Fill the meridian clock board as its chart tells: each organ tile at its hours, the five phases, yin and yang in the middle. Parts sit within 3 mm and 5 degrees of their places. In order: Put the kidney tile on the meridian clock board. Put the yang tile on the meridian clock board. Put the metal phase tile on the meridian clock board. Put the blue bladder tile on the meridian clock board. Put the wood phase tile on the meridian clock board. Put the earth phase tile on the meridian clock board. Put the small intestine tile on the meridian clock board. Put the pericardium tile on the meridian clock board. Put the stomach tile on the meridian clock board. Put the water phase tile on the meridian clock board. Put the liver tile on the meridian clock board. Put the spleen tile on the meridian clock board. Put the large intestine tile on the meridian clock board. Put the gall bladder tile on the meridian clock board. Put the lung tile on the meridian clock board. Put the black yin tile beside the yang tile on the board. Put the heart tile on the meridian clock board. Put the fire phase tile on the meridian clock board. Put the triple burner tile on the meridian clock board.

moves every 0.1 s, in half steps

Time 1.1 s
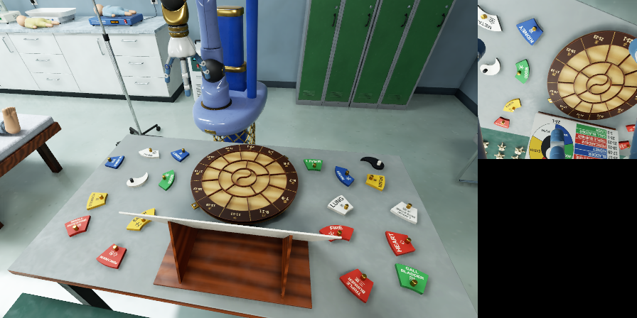C540 R450579456499600499594500465142t500418647i571541647m429541647e464517537

hold
R500496500
R500484500e500484500
R500468500e500466500
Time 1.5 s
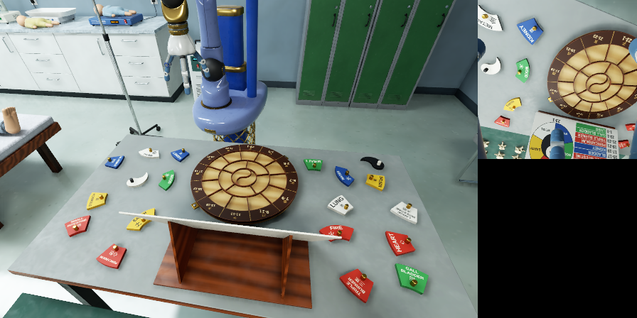C540 R450576456499600499594500465142t500418647i571541647m429541647e464516537

R500456500e500456500
R500448500e500456500
R500448500e500458500
R500456500e500460500
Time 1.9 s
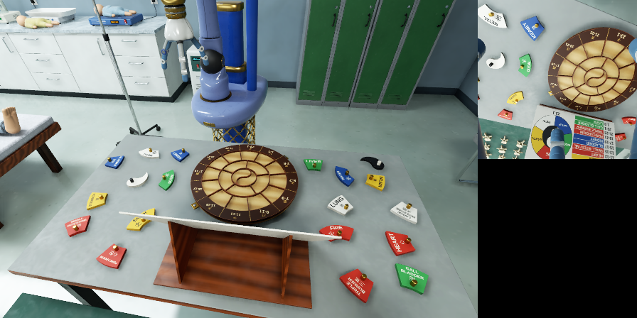C540 R450567456499600499594500465142t500418647i571541647m429541647e464506537

R500460500e500460500
R500460500e500460500
R498458500e500460500
R498460500e500460500
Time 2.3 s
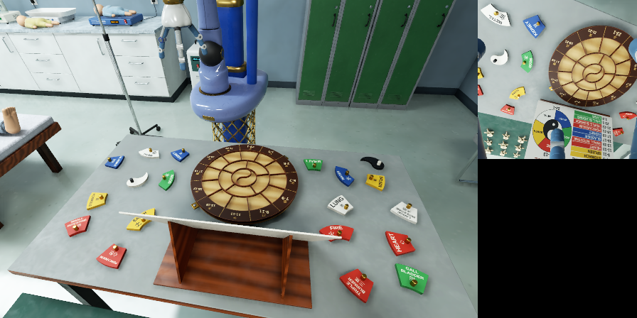C540 R450556456499600499594500465142t500418647i571541647m429541647e464497537

R500462500e500460500
R500466500e500460500
R500476500e500462500
hold
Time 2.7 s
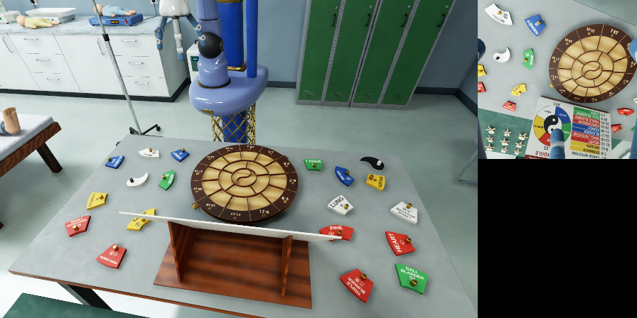C540 R450550456499600499594500465142t500418647i571541647m429541647e464489537

hold
hold
hold
hold
R500504500t500503500i497499500m503498500
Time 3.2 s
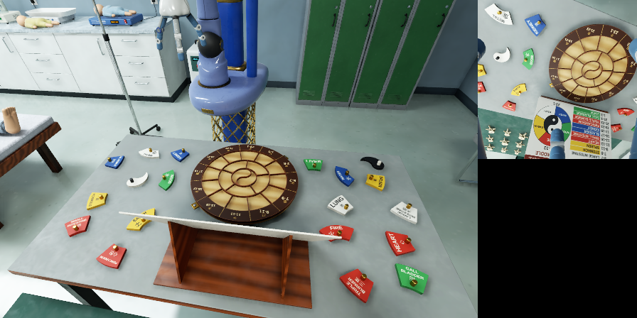C540 R450551456499600499594500465142t500418647i571541647m429541647e464488537

R498510500t500509500i493496500m507496500
R496520500t500512500i490494500m510494500
R494530499t500510500i491494500m509495500
R492536499t500507500i491495500m509495500
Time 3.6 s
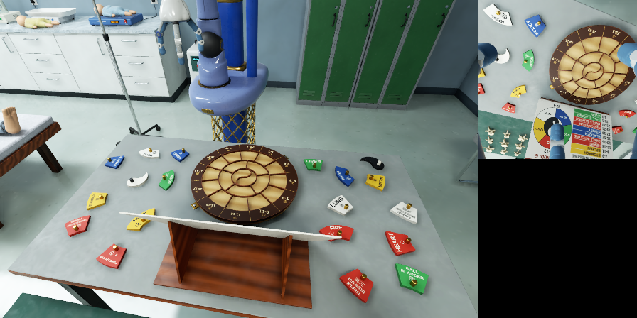C540 R450555456499600499594500465123t500430647i560535647m440535647e464488536

R492540499t500506500i491495500m509495500
R492540499500498500500t500505500i491495500m509495500
R492540499t500506500i491495500m509495500
R494540499t500507500i491495500m509495500
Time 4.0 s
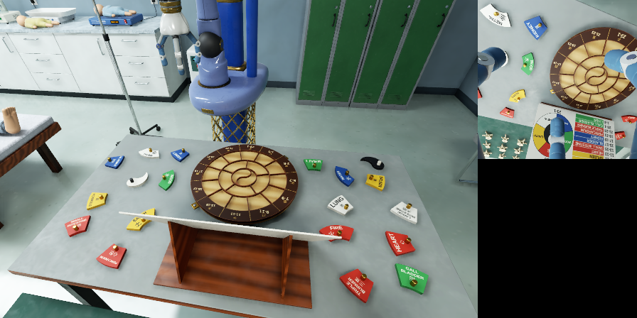C540 R448563456500600500594500466105t500437647i551530647m449530647e463488535

R494542499t500508500i491495500m509494500
R492540499t500508500i490494500m510494500
R492540499t500508500i490494500m510494500
R492540499t500508500i490494500m511494500
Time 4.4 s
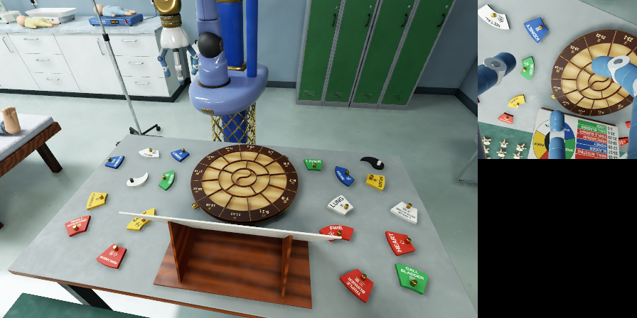C540 R446573456500600500594500466078t500448647i538522647m462522647e462489532

R492540499500498500500t500508500i489494500m511494500
R492542499t500511500i489494500m511494500
R494540499t500512499i489493499m512493499
R494540499t500513499i495497499m506497499
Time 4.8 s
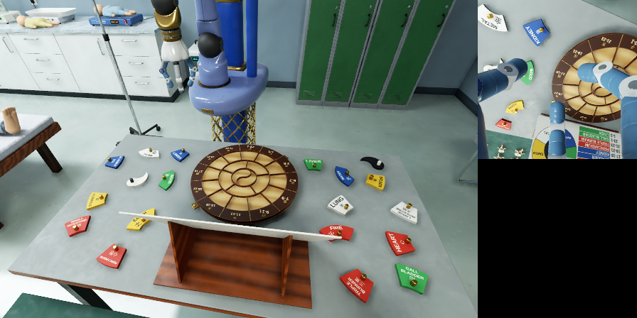C540 R445582455500600500594500467050t500461647i526515647m475515647e461489528

R492540499t500513500i495497500m505497500
R492540499t500512500i496498500
R492542501t500502499i495497498m505497498
R492540501t500512495i481489491m519489491
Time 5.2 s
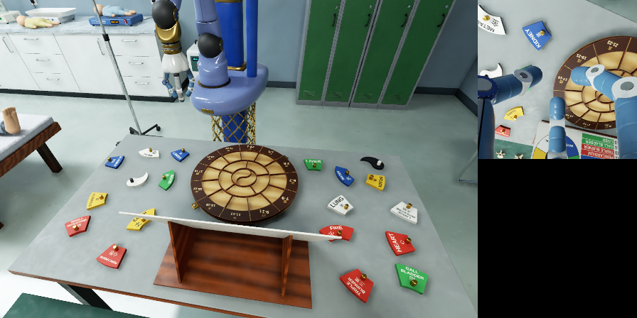C540 R443591455500600500594500467032t500474646i520512646m480512646e460490524

R492540499500498500500t500502499i498499499m503498499
R492540499t500512496i489494494m511493494
R492542499t500496503i509505505m490506505
R492542499t500497503m491505504
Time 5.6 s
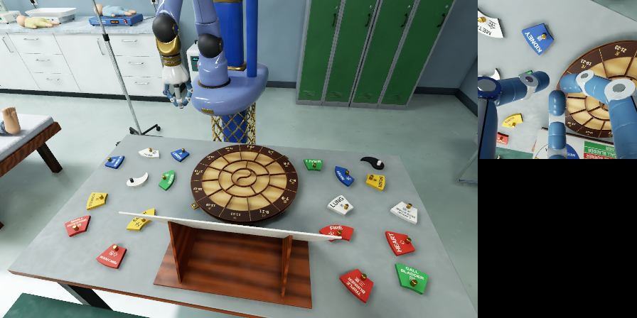C540 R441600455500600500595500467012t500482644i511506642m490506642e458491519

R494540499
R494540499498498500500
R492540499
R492540499
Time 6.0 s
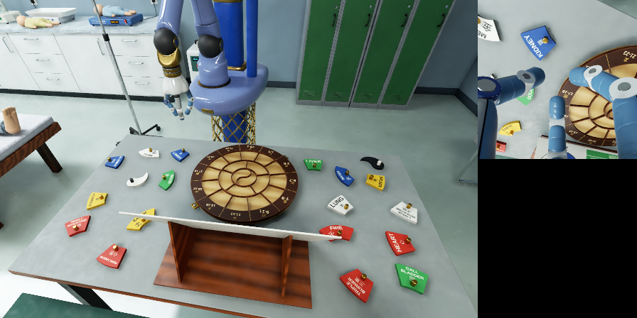C540 R440609454500600500595500468029t500477647i519511647m480511647e456493513

R492540499
R492542499
R492542499
R494540499
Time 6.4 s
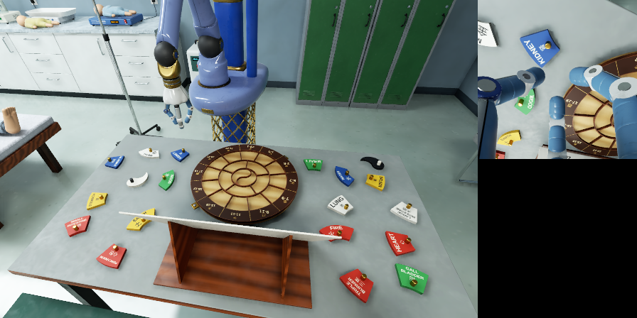C540 R438619454500600500595500468030t500477647i520511647m480511647e453496506

R494540499500498500500
R492540499
R492540499
R492540501
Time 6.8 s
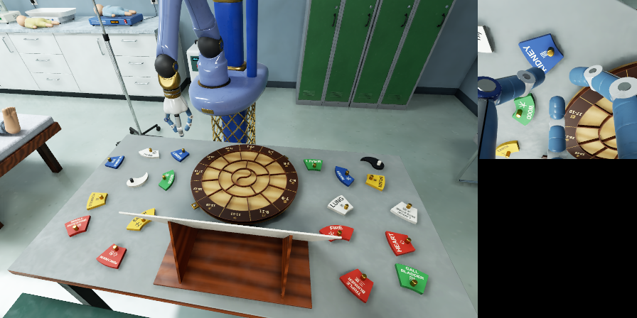C540 R436628453500600500595500469030t500477647i520511647m480511647e450500500

R492542501
R492542499
R494540497
R494536499500498500500
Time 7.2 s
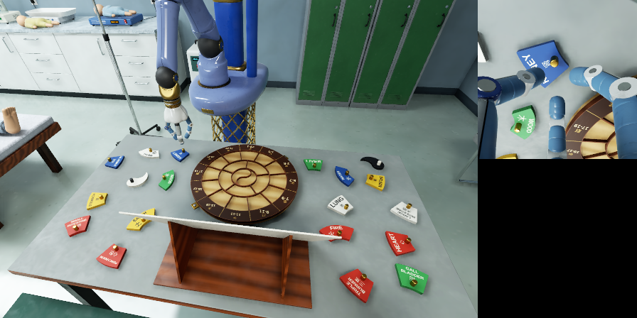C540 R434637453500600500595500469030t500477647i520511647m480511647e447504493

R494532501
R494524499
R496516499
hold
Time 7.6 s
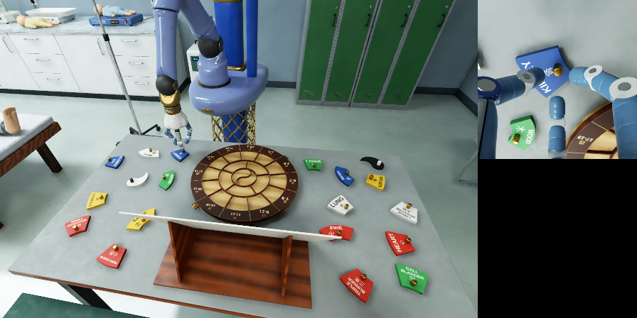C540 R433642453500600500595500470030t500477647i520511647m480511647e445508489

hold
hold
hold
R498516502t500503500i497498500m503499500
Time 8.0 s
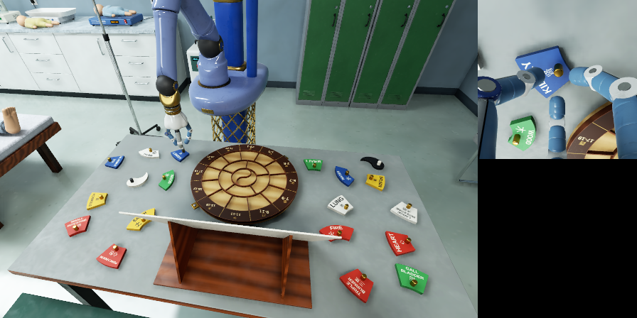C540 R433643453500600500595500470029t500477647i520511647m480511647e445508489

R498532502t500506500i495497500m504498500
R498536500i495497500m505498500
R500528500t500506500i495497500m505497500
R500514502t500506500i495497500m505497500
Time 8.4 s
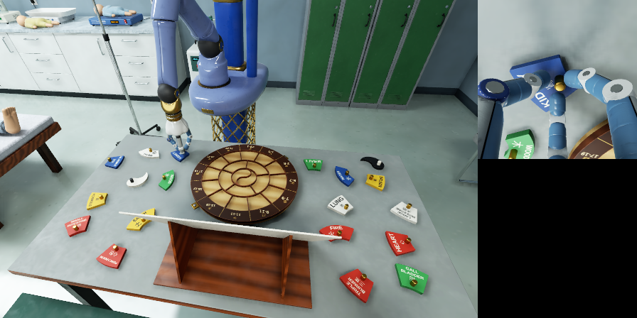C540 R433649453500600500595500470018t500483647i515508647m485509647e443512484

Rt500506500i494497500m505497500
R500500500t500506500i494497500m505497500
Rt500506500i494497499m505497500
Rt500502498i495498497m503498498
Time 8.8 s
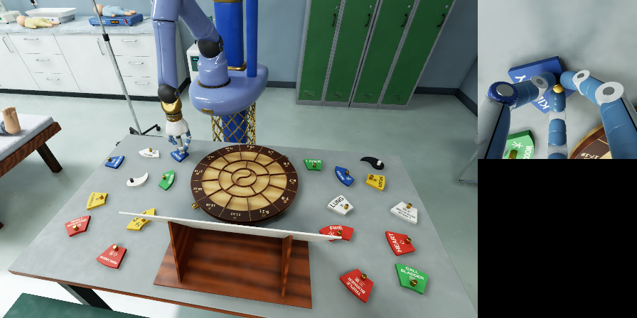C540 R433650453500600500595500470008t500489648i511506648m488507648e443513484

Rt500505496i491495494m508495495
R500498500t500508495i487493492m512493492
R500484500
R502470500t500509496
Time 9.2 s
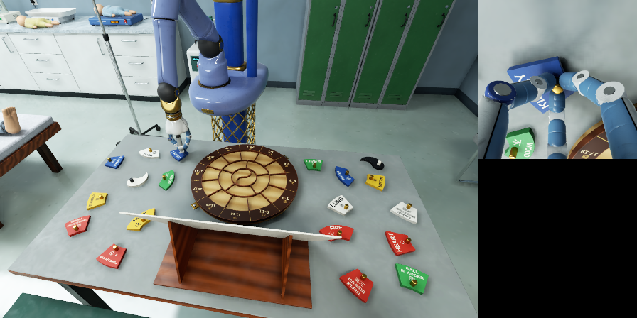C540 R433648453500600500595500470007t500489646i510505647m489506647e443512485

R511464491500508500500
R523466477500516500500
R541474459500528500500
R558484444500542500500e560504480
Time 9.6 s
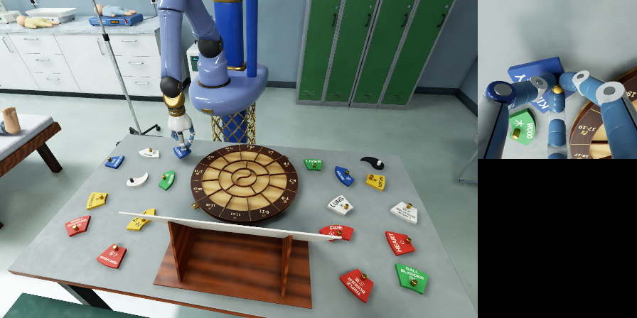C540 R438642448500600500591500459007t500490646i510505647m489506647e449508487

R570492431500550500500
R579496424500554500500
R581500421502556500500
R579500424500556500500
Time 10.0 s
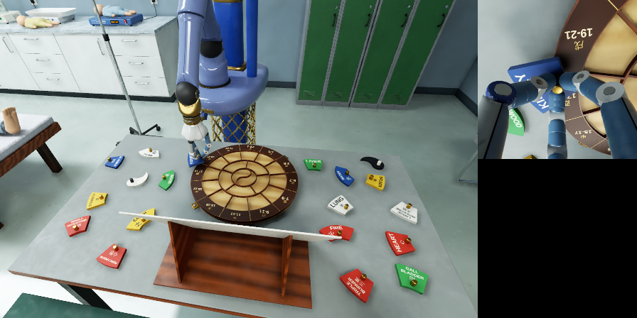C540 R455640433500600501568500427007t500490646i510506647m489506647e464513480

R574500428500554500500
R565500437500546500500
R547502454498534500500
R530504470498522500500
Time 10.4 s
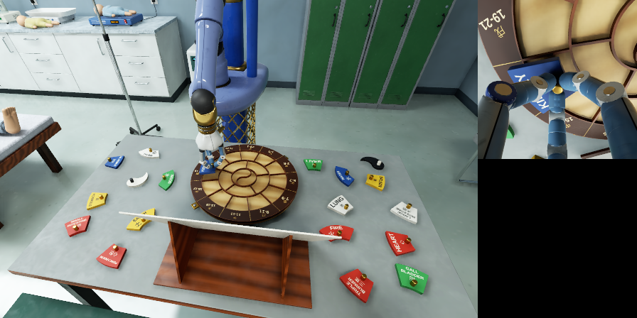C540 R469641419500600501538501407007t500490646i510506647m489506647e475520475

R514506486
R503506496500504498500
hold
R498500500498500500500
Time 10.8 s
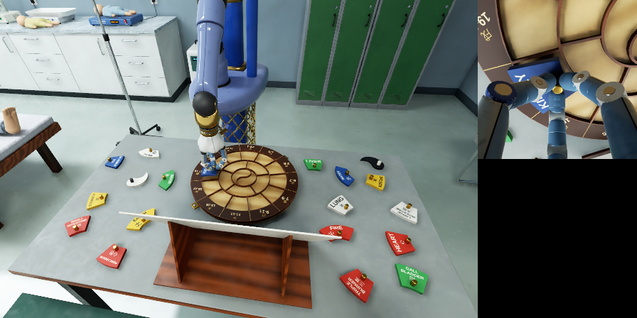C540 R470642417501600501534500406007t500490646i510506647m489506647e476522474

Ri489493493m512495493
hold
R500500500
R502504500500496502500
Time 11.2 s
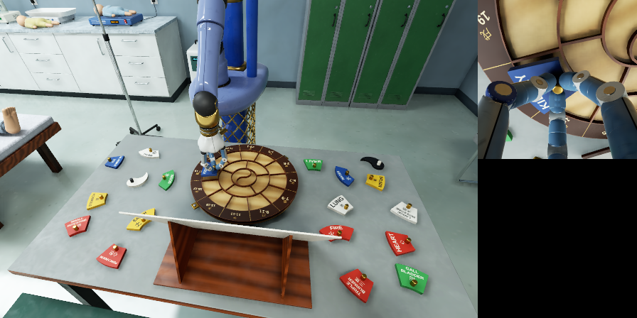C540 R470642417500600500535500406007t500490646i510505647m489506646e477521474

R502510498499492504500
R502516498499494504500
R500516500
R500514500
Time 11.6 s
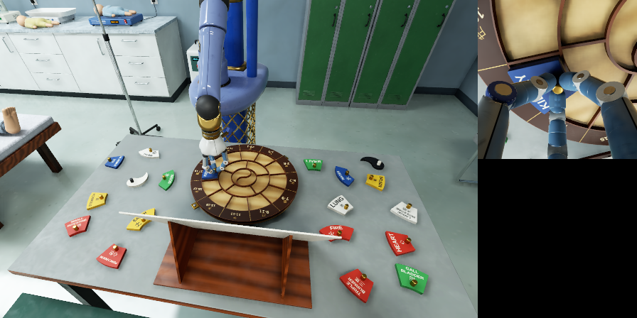C540 R471645417498600500538500408007t500490646i510505647m489506646e478523473

R500512500
R500508500
hold
hold
